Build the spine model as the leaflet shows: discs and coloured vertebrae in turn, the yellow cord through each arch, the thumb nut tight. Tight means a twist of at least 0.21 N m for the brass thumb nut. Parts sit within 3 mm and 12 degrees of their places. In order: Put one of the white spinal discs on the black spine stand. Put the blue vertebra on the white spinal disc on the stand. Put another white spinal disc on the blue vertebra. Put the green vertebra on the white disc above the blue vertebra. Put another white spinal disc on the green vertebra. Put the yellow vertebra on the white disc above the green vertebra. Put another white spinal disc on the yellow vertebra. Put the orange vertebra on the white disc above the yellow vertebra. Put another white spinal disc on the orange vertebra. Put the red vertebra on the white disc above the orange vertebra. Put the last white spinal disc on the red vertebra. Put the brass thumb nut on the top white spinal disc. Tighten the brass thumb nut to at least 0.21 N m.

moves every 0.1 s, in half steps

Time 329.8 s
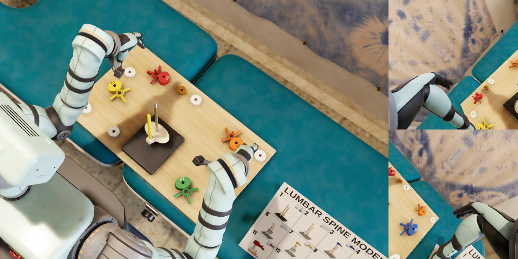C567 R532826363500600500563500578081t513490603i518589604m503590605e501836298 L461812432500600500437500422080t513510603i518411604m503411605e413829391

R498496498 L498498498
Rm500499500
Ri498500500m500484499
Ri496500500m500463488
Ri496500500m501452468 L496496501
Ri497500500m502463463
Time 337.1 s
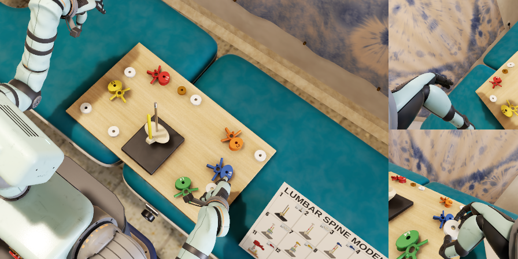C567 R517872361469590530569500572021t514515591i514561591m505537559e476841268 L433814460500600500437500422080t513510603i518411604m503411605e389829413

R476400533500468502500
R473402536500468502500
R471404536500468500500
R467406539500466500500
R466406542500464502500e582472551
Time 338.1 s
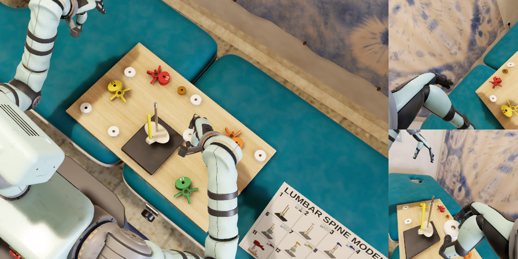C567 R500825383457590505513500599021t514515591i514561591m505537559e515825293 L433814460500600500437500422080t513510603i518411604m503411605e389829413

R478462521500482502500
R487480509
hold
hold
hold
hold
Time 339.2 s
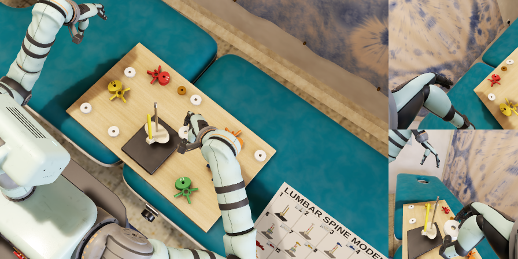C567 R497831385457590502507501600021t514515591i514561591m505537559e529816293 L433823460499600500437499422080t513510603i518411604m503411605e379835419

R500540498e531496492 L498540498e428510549
R500536498e528500496 L496534499e429496553
R500534498e528498498 L496532499e420478559
R497526496e529492500 L497526496e421458563
R497510496e525482501 Le429436555
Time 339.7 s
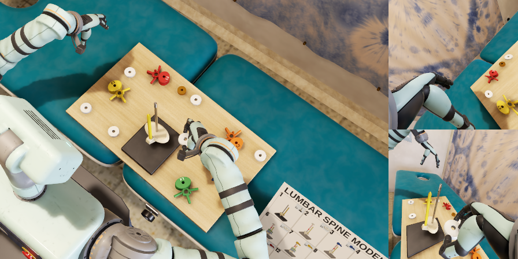C567 R497842385456590503507500600021t514515591i514561591m505537559e538815291 L433834460499600500437499422080t513510603i518411604m503411605e358832434

R500498498e513480502 Le456442533
hold
hold
L497498496500500498500
hold
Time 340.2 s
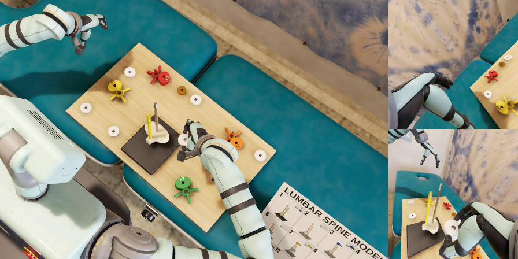C567 R497842385456590503507500600021t514515591i514561591m505537559e539813291 L433834460500600500437500422080t513510603i518411604m503411605e352825438

R495494505500496500500 L500498500
R488484513500490500500
R476470525500480500500
R463458540500468498500
R450450555502458498500
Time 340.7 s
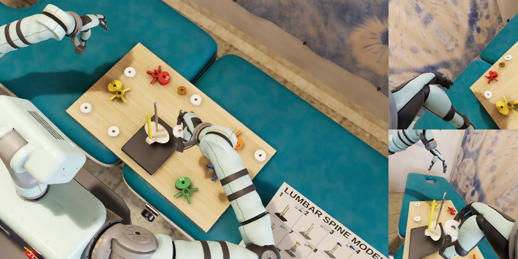C567 R493836391457590496491501600021t514515591i514561591m505537559e540811302 L433834460500600500437500422080t513510603i518411604m503411605e352825438

R440448565502450500500
R440458565500448502500
R446472558500452500500
R459490541502466500500
R476506523502480500500
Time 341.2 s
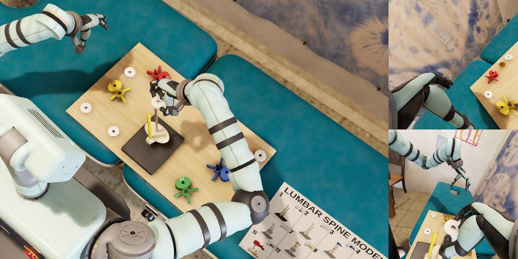C567 R478828407463590478450500587021t514515591i514561591m505537559e534808331 L433834461500600500437500422080t513510603i518411604m503411605e352825438

R489512508500490500500
R496508501
R500504498
R502500498502502500500
hold
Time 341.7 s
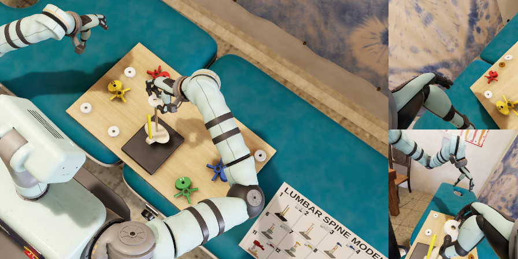C567 R477830408464590476446500584021t514515591i514561591m505537559e533809334 L433834460500600500437500422080t513510603i518411604m503411605e352825438

R499498496
hold
hold
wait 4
R501498496
hold
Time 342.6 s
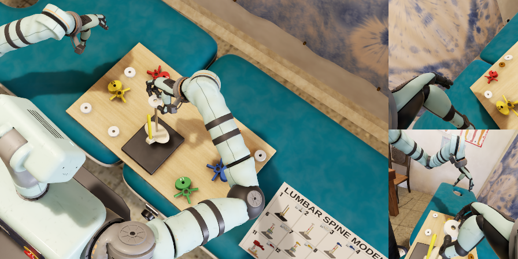C567 R477831408464590477447500585021t514515591i514561591m505537559e533809333 L433834460500600500437500422080t513510603i518411604m503411605e352825438

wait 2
R499496496t500501500m500500499
R499496494
hold
Rm500500499
R500500498
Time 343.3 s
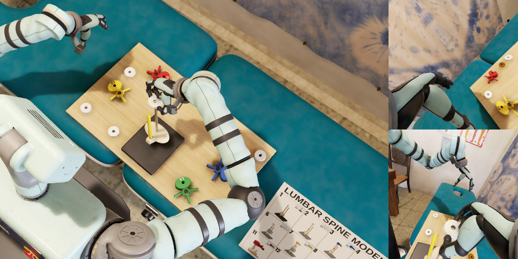C567 R477830407464590477447500585021t514515591i514561591m505537558e533809333 L433834460500600500437500422080t513510603i518411604m503411605e352825438

R500504498
R500504498
R500504498
R499504496
R499506496
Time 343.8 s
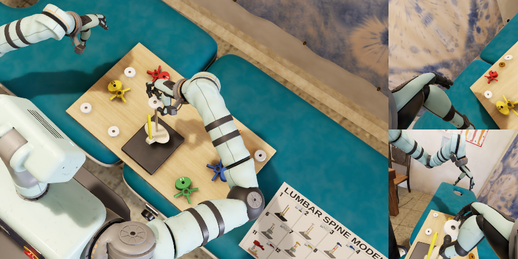C567 R477832407464590477447500585021t514515591i514561591m505537557e533811333 L433834460500600500437500422080t513510603i518411604m503411605e352825438

R500510498
R500514498
R499520496
R499526496
R500534498
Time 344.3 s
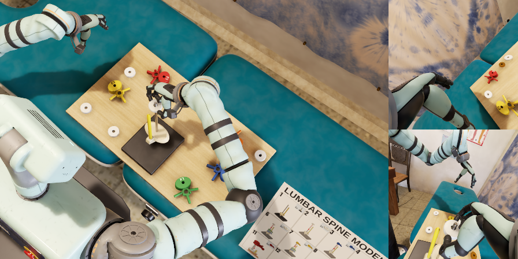C567 R477838407464590477447500585021t514515591i514561591m505537557e532814332 L433834460500600500437500422080t513510603i518411604m503411605e352825438

R500542498e487534496
R502550498
R500558498
R499564496
R501568496
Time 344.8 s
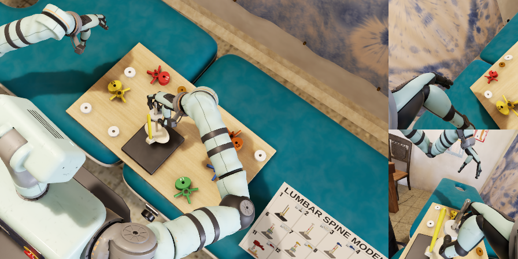C567 R477853407464590477446500584021t514515591i514561591m505537557e528824330 L433834460500600500437500422080t513510603i518411604m503411605e352825438

R500568498
R500568498t501503499i501496499m500500499
R500568498i501495499
R500566498m500500498
R500552498t500504499
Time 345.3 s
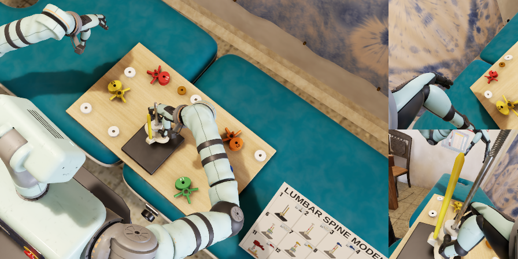C567 R477873407463590476446500584020t515516591i514560591m505537556e522833328 L433834460500600500437500422080t513510603i518411604m503411605e352825438

R502536498i500495499m500501498
R499522496
R500514498t499503499
R500510498t499501499i500496499m500500501
R500506498
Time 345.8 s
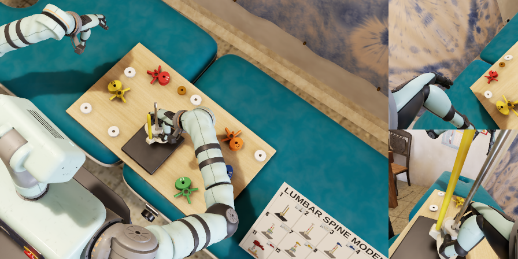C567 R477880407464590477447500584021t515516591i514561592m505538555e520837327 L433834460500600500437500422080t513510603i518411604m503411605e352825438

R500504498m500499502
R500504498
hold
hold
Ri500497500
Rt500501500i500499500
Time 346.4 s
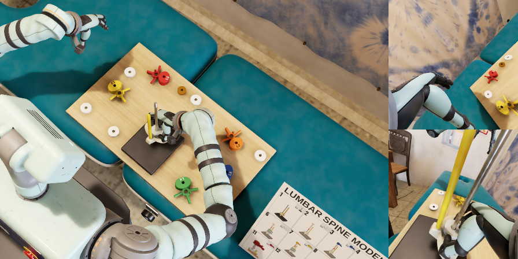C567 R477881408464590477447500585020t515516591i514561592m505537557e519837327 L433834460500600500437500422080t513510603i518411604m503411605e352825438

Rt500499500i500501500
Rt500498500
Rt500497500i500502500
Rt499497500i500503500
Rt499496500i499504500
Rt498496500i499505500
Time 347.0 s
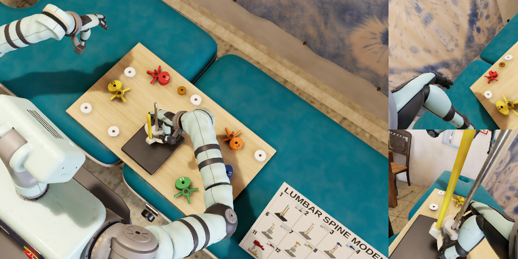C567 R477881408464590477447500585026t514512591i514564591m505537557e520837327 L433834460500600500437500422080t513510603i518411604m503411605e352825438

Rt498497500
Rt499497500
R502498498t498495500i499505500m500500501
R508494500i500503500m500500503
R518486507t499496500m500500504
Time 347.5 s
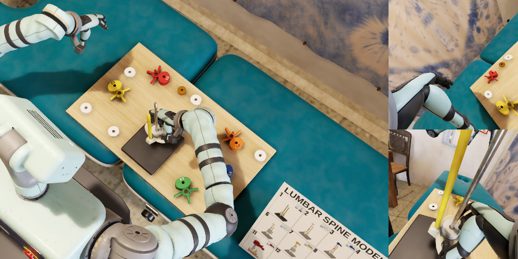C567 R478881408464590477447501585034t512507591i513570591m505536558e520837328 L433834460500600500437500422080t513510603i518411604m503411605e352825438

R530476516t499499500m500500504
R540470525t500502499i500499500m500500503
R537472523t501503499
R530476518
R518484509t500501500
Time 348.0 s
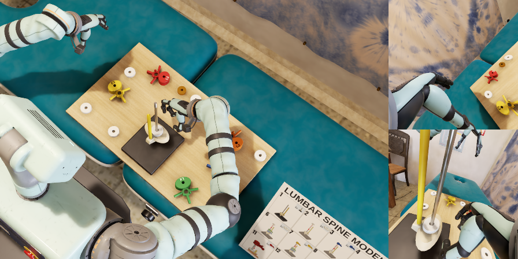C567 R488875414463590477447500585031t513509591i513569591m505536562e521832333 L433834460500600500437500422080t513510603i518411604m503411605e352825438

hold
hold
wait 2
Rt501499503i499503505
Rt502494509i499509511
Rt501487512i500516512
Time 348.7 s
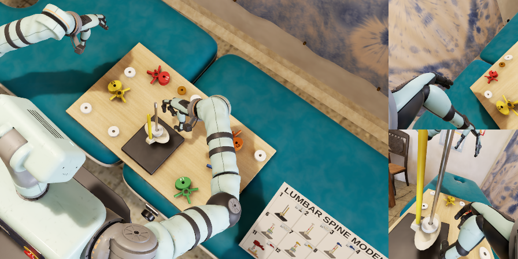C567 R488874414464590477447500585038t514506597i512576599m505536562e521831333 L433834460500600500437500422080t513510603i518411604m503411605e352825438

Rt500483509i501514508
Rt500487504i501510502
Rt500492501
Rt499497500
hold
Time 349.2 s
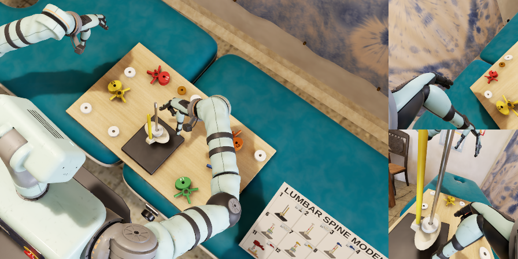C567 R488874414464590477447500585059t513490603i513587605m505536562e521831333 L433834460500600500437500422080t513510603i518411604m503411605e352825438

hold
R507496493500506500500t500503501i500497501
R517496484500514500500t500509501i500495501
R531496471500526500500t500512501i500495500
R543496461500538500500t500506500
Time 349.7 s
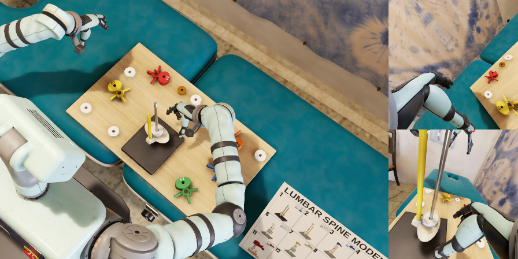C567 R493874410461590482460501592047t513499605i513581606m505536562e524832327 L433834460500600500437500422080t513510603i518411604m503411605e352825438

R557498450500550502500t500503500i500497500
R566500444500558502500
R568506442500562500500t500511500i500489501m500500499e514508395
R568512442500562500500t500502500i500498500m500500501
R568520442500562500500t500507500i500493500m499500500
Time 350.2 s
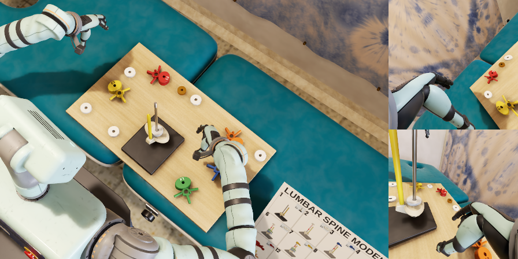C567 R511876396457590507516500599037t513505605i513574606m505536562e530833299 L433834460500600500437500422080t513510603i518411604m503411605e352825438

R568526442502562500500t500497499i500503499m500500501
R566530442502562500500t500497500
R564534444500560500500
R558534452500554500500t500498500
R545532460500546498500
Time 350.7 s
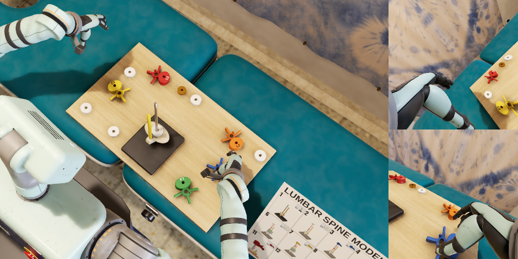C567 R529885382467590529565500576041t513502605i513576605m505536563e523838279 L433834460500600500437500422080t513510603i518411604m503411605e352825438

R531524471500532498500
R519516482500520498500
R508508490498510498500
hold
R500498500500500500500
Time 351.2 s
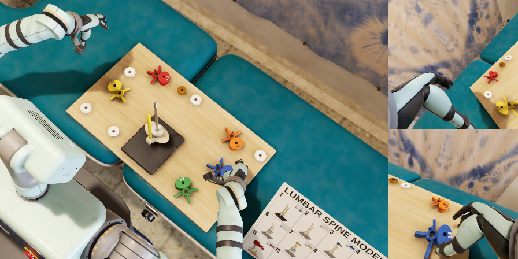C567 R533889379471590532574500567041t513502604i513576605m505536563e518842275 L433834460500600500437500422080t513510603i518411604m503411605e352825438

hold
R498498498
hold
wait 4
R498496502
hold
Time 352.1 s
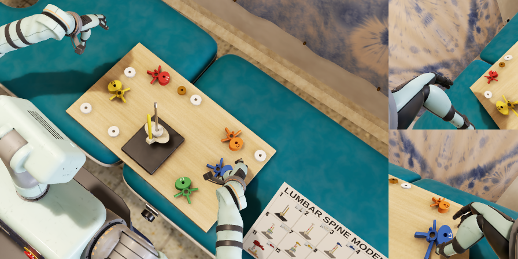C567 R533889379471590532574500567041t513502604i513576605m505536563e518842276 L433834460500600500437500422080t513510603i518411604m503411605e352825438

hold
hold
R496510501
R496522503
R496526503
R498526500t500503500i500496500
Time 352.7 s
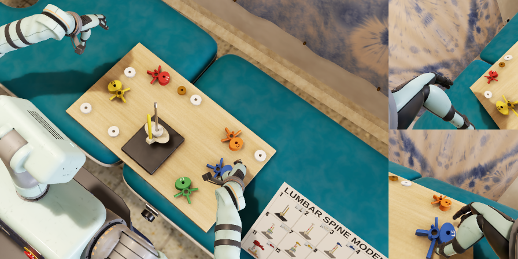C567 R532893380471590532574500567041t513502604i513576605m505536563e517844277 L433834460500600500437500422080t513510603i518411604m503411605e352825438

R500522498
R500514498t500508500i500491500m500500498
R500506498t499500500i500498500m499500500
R498502498t500501500i500501500m499500500
Rt500498500m500500501
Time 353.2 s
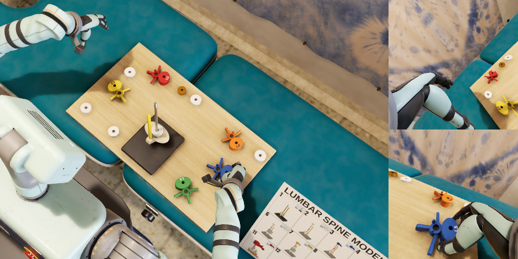C567 R532897380471590532574500567035t512506605i513571605m505536562e515845278 L433834460500600500437500422080t513510603i518411604m503411605e352825438

hold
Rt500502500i500496500
Rt500505500i500494500
hold
Rt500504500i500495500
Rt500504500i500495500
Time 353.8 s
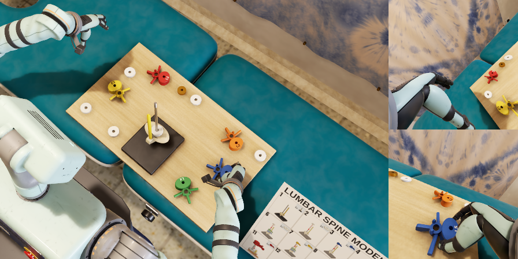C567 R532897380471590532574500567030t513510605i513567605m505536562e515846278 L433834460500600500437500422080t513510603i518411604m503411605e352825438

Rt500501500i500498500
Rt500506500i500495500m500500499
Rt500510499i501491499m500500497
hold
Rt500512498i501488498m500500497
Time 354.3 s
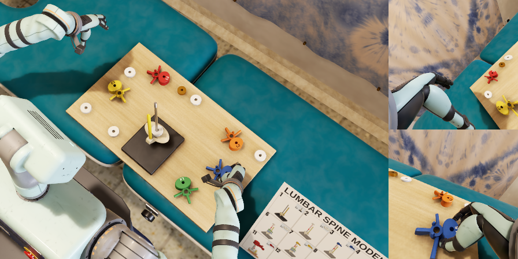C567 R532897380471590532574500567026t513512605i513565605m505537560e515846278 L433834460500600500437500422080t513510603i518411604m503411605e352825438

Rt501512498m500500497
hold
Rm500500497
Rt501511499
R500494498
R500490498m500500498
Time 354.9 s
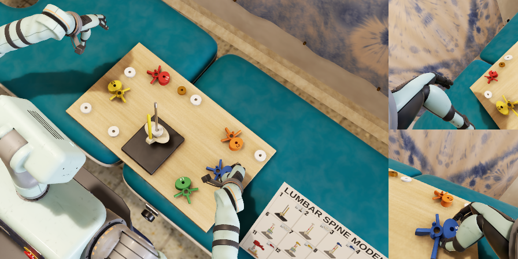C567 R532897380471590532574500567025t512513604i512564605m505537556e515845278 L433834460500600500437500422080t513510603i518411604m503411605e352825438

R498478498
R498462500500498500500
R494440501500492500500m500501498
R491422504500486500500
R485406509500480502500t501509499i501490499
